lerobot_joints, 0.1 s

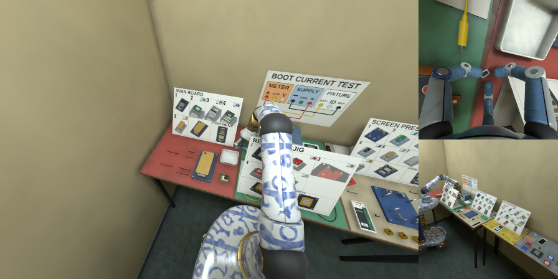R joints -13 57 -11 71 26 67 -82, 579 126 13, -22 23 -95, 28 95 16, 24, tips 0 -20 133, 18 10 132, -17 10 132. Torso joints 528. Base. Camera 14 172 726, 62 17 -77, 27 -96 0
{"j1.pos": -12.9, "j2.pos": 57.1, "j3.pos": -10.6, "j4.pos": 71.2, "j5.pos": 25.6, "j6.pos": 66.5, "j7.pos": -82.1, "grip.pos": 17, "thumb_x.pos": 0.0, "thumb_y.pos": -20.2, "thumb_z.pos": 132.5, "index_x.pos": 17.6, "index_y.pos": 9.6, "index_z.pos": 132.4, "middle_x.pos": -16.8, "middle_y.pos": 10.3, "middle_z.pos": 132.4, "t1.pos": 528.2, "forward.pos": 0.0, "left.pos": 0.0, "turn_left.pos": 0.0}

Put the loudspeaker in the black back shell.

{"j1.pos": -13.0, "j2.pos": 57.3, "j3.pos": -10.5, "j4.pos": 72.5, "j5.pos": 26.2, "j6.pos": 64.8, "j7.pos": -81.3, "grip.pos": 17, "thumb_x.pos": 0.0, "thumb_y.pos": -20.4, "thumb_z.pos": 132.6, "index_x.pos": 17.9, "index_y.pos": 9.6, "index_z.pos": 132.5, "middle_x.pos": -17.0, "middle_y.pos": 10.4, "middle_z.pos": 132.5, "t1.pos": 528.3, "forward.pos": 0.0, "left.pos": 0.1, "turn_left.pos": 0.0}
